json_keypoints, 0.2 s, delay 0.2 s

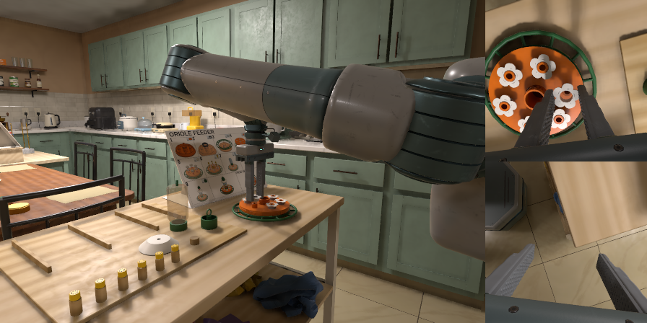R 586 -336 1008, 3 23 -97, 99 -11 0, 97. L 637 92 891, 0 0 -100, -21 98 0, 36. Base. Camera -90 626 1154, 82 -55 -17, -56 -83 0
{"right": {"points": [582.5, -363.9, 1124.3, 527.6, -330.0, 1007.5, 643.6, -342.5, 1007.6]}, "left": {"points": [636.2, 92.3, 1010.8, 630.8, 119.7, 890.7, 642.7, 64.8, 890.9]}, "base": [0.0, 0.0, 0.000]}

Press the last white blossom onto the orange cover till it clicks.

{"right": {"points": [582.5, -363.7, 1124.3, 527.6, -330.0, 1007.5, 643.6, -342.5, 1007.6]}, "left": {"points": [635.9, 94.2, 1010.8, 631.5, 116.7, 890.8, 641.3, 71.5, 890.9]}}
